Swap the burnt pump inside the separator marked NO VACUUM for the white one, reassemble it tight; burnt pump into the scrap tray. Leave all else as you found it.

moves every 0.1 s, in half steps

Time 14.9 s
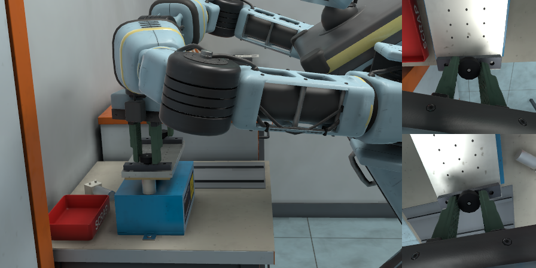C516 R475588550500600500400500498029e510531619 L472590508499600500597501475028e498541436

R500500500502380500500 L500500500500380498500
R500500500500382500500e496516502 L500500500500382498500e502484502
R500500500500382500500 L500500500500382498500
R500500500502380500500 L500500500500380498500
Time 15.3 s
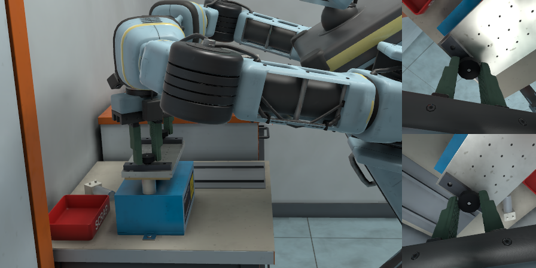C516 R475588551500600500439500421029e509535620 L472590508499600500580501560028e499538437

R498500500502380500500 L498498500502380498500e504486500
R498500500502382500500 L498498500502380498500
R498500500502392500500e498506498 L498498500502392498500
R498500500502412500510 L498498500500412500510
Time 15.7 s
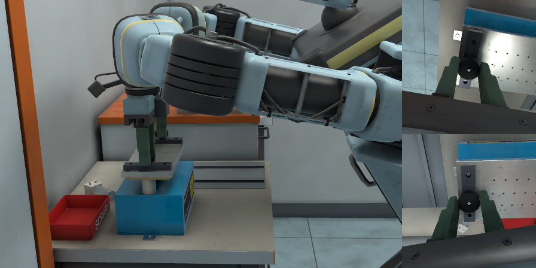C516 R475588551500600499521499402029e509539620 L472590508501600500506500600028e500536437

R498500500502462500508 L498500500500462500500
R500500500502524500500 L500500500500524500500
R502500500502574500500 L502500498502574500500
R502500498500602500500 L502500500502604502500
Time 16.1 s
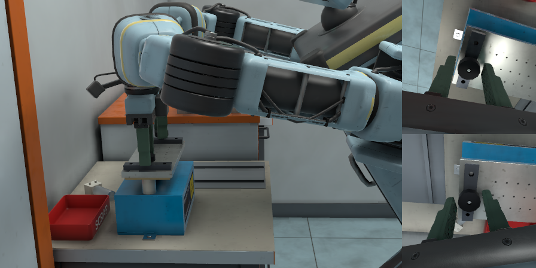C516 R475588551500600500513500401037e508538620 L472590508500600500514500599038e499537437

R500500498498614500500e504484500 L500502500500616502500
R500500500498620500500 L500502500500618502500
R500500502500620500500 L500500500500620500500e498508500
R500502500500618500500 L500500500500620500500
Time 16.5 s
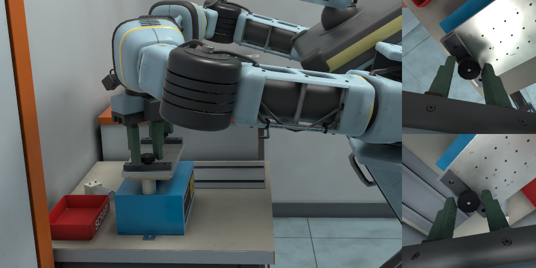C516 R475588551500600500431500427037e509535620 L472590508500600500585500552038e499540436

R500500500500618500500e506478497 L500498500500618502500
R500500500498620500500 L500500500500618502500
R500498500498620500500 L500500500500620502500e496510504
R500500500500618500500 L500502500500620500500
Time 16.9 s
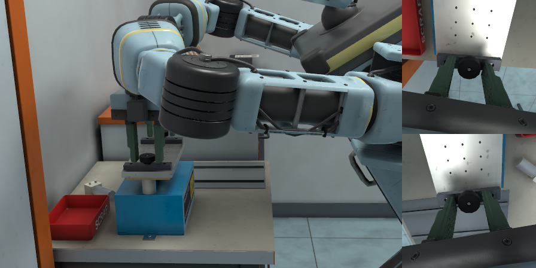C516 R475588550500600499400500508037e510531619 L472590508500600500594500466038e498543436

R500500500500618500500e507476493 L500500500500616500500e498508500
R500500500500616502500 L500500500500614502500
R502500500500614500500 L500500500500614502500e498506502
R500500500498612500500 L500500500500614502500
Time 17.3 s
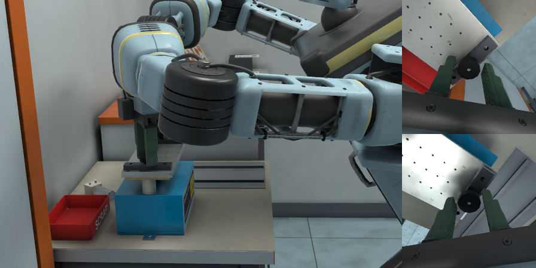C516 R475588550500600500442500582037e512526618 L472590508500600500534500406038e498545437

R500500500500604500500 L500500500500606500500
R500500500500590500500e507478491 L500500500500590500500e500506500
R500500500500552500463 L500500500500550500462
R500500500500488500500 L500500500500488500500
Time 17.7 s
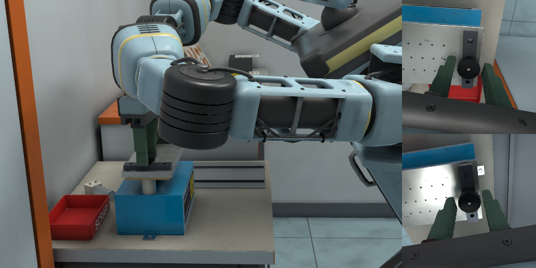C516 R475588550500600500501500600037e513522617 L471590508500600500473500404035e497546437

R500500500500434500500 L500500500500436500500
R500500498500404500500 L500500500500404500500e500492498
R500500498500392500500 L500500500500390500500
R500500498500386500500 L500500500500386500500e504486498
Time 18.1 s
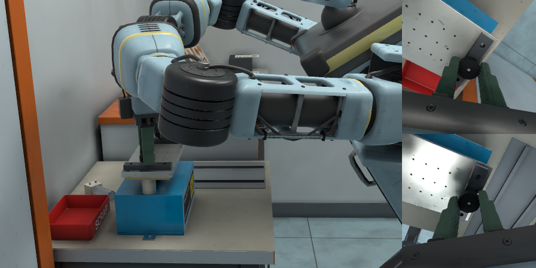C516 R475588550500600500442500581027e512526618 L472590508500600500535500406028e498545437

R500500498500384500500 L500500500500386498500
R500500498500384500500e494518503 L500500500500384498500
R500500498500382500500 L500500500500382498500
R500498498502382500500 L500500500500382498500e502486502
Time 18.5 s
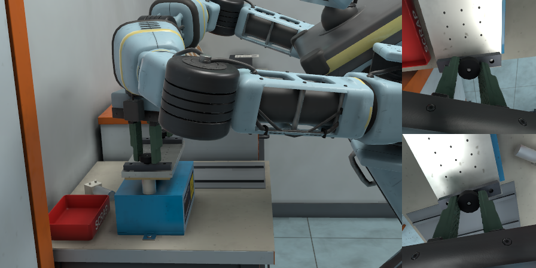C516 R475588550500600500400500507027e510531619 L472590508500600500594500467028e498543436

R500498500502382500500 L500500500500380498500
R500498498500380500500e496516504 L500500498500380498500
R500498500500380498500 L500500498500380498500
R500498500502380498500 L500500500500380498500e502486502
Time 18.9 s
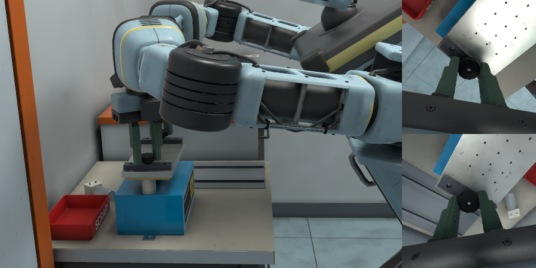C516 R475588551500600500432500426027e509535620 L472590508499600500585500553028e499540436

R500498500502382500500 L500500500500382498500
R500498500502382500500 L500500500500382498500e502484504
R500498500502386500500 L500500500500386498500
R500498500502402500500 L500500500502402498500
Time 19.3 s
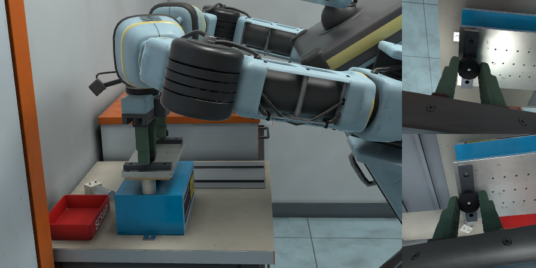C516 R475588551500600499503499400027e508539620 L472590508499600500523501597028e499537437

R500498500502428500500e498504496 L500500500502428498500
R500498500502462502500 L500500500502462500500
hold
hold
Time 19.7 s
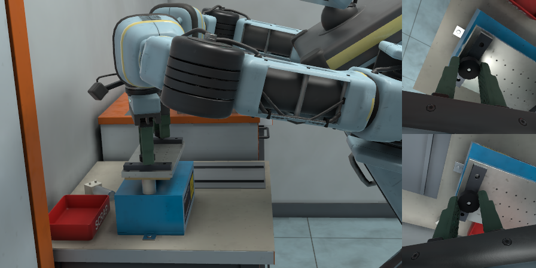C516 R475588551501600500546499411027e508540620 L472590508500600500479500598028e499537437

hold
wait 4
R500496500500532500510 L500500500500532500510e500500500
R500496498500566500500 L500500500500566500500
R500498500500592502500e504482498 L500500500500592500500e498510498
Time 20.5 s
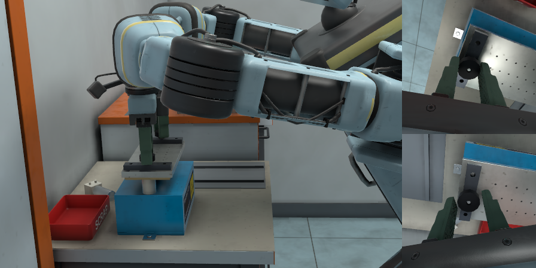C516 R475587550501600499523499403037e508539620 L472590508500600500503500600028e499537437

R500502500500608500500 L500500500500608500500
R500500500500616500500 L500500500500616500500e498512498
R500500500500620500500 L500500500502620502500
R500500500498620500500e506480499 L500500500502620502500e498512496
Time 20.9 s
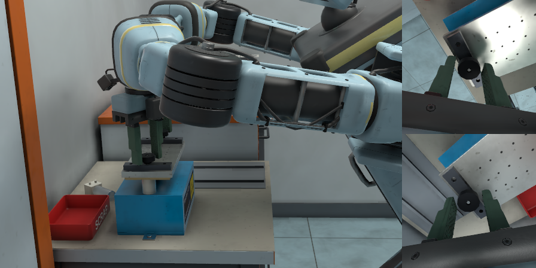C516 R475587550500600500442500419037e509536620 L472590508500600500578500563038e499540436

R500500500498618500500 L500502498500618500500
R500500500500618500500 L500500500498618500500e498510500
R502502500500618500500 L500500500500618502500
R500500500500620500500e508476497 L500498500500620502500e498508500
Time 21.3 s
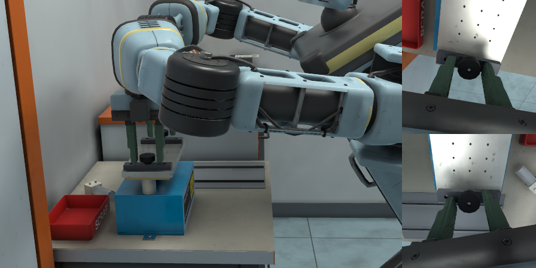C516 R475588550500600500400500494037e510532619 L472590508500600500598500479038e498543436

R500498500498620500500 L500500500500620502500
R500500500498616502500 L500500502500616500500e498510500
R500502500500614500500 L500502500500614500500
R500500500500614500500 L500500500500614502500e498506502
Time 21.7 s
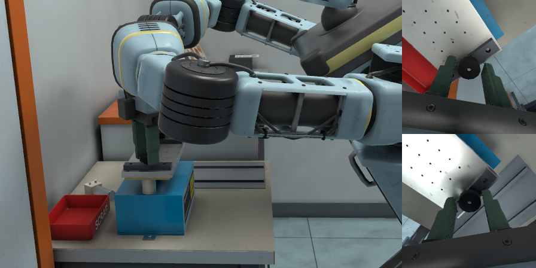C516 R475588550500600500432500574037e512527618 L472590508500600500546500411038e498545437

R500500500500612500500 L500500500500612502500
R500498500500600500500e509474491 L500500500500600500500
R500500500500580500463 L500502500500580500462
R500500500500526500500 L500500500500526500500e500498500
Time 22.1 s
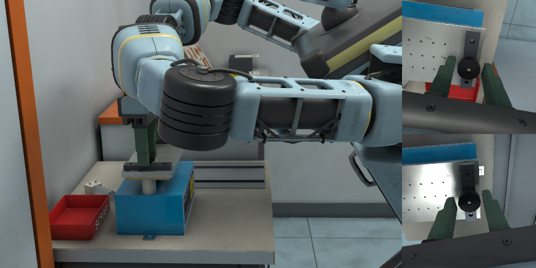C516 R475587550500600500500500600030e513522616 L472590508500600500474500403038e497547437

R500500500500464500500 L500500500500464500500
R500500498500420500500 L500498500500420500500
R500500498500396500500 L500498500500396500500e502490498
R500500498500386500500 L500498500500388500500
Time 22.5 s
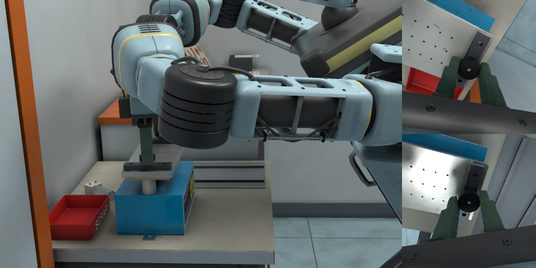C516 R475587550500600500453500588029e512525618 L472590508500600500523500403028e497546437

R500500498500386500500 L500498500500388498500e504486500
R500500498500386500500 L500498500500386498500
R500500498500382500500 L500498500500382498500
R500500498502380500500e494518501 L500498500500382498500e504486502
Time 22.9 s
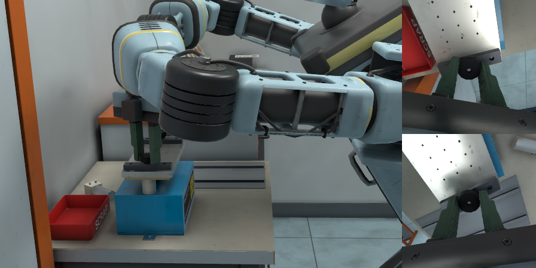C516 R475587550500600499402500520029e510531619 L472590508500600500589501454028e498544436

R500500498502382500500 L500498500500382498500
R500500498500382500500 L500498500500380498500
R500498498500380500500e496516502 L500498500500380498500e502484502
R500498498500380500500 L500498500500382498500
